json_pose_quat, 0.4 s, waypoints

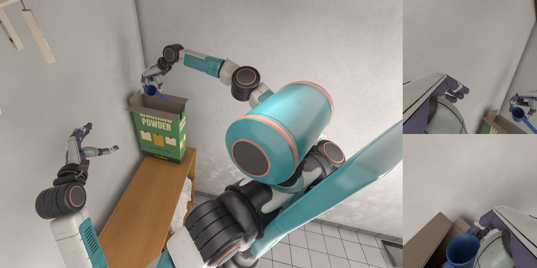R 715 71 481, 8 3 -100, 72 69 8, 45, tips 15 14 122, 24 74 123, 7 73 123, -8 28 65, -17 31 57. L 449 339 511, 52 -80 -30, -84 -41 -36, 93, tips 15 10 122, 21 -103 119, 4 -105 123, -13 -106 119, -28 -101 98. Camera -75 317 935, 60 -43 -67, -53 -84 5
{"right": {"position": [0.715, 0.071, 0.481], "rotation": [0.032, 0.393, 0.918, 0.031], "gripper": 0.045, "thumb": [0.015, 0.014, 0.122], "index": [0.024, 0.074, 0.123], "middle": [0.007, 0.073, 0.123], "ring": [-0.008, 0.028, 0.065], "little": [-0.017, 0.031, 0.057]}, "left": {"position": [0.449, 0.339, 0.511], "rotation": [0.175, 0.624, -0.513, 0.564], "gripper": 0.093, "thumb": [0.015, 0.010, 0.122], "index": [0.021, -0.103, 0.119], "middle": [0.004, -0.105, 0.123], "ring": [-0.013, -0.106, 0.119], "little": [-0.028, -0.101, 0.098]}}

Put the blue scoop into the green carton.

{"right": {"position": [0.722, 0.069, 0.348], "rotation": [0.049, 0.378, 0.924, -0.001], "gripper": 0.030, "thumb": [0.017, 0.027, 0.120], "index": [0.023, 0.067, 0.122], "middle": [0.006, 0.067, 0.121], "ring": [-0.008, 0.029, 0.063]}}
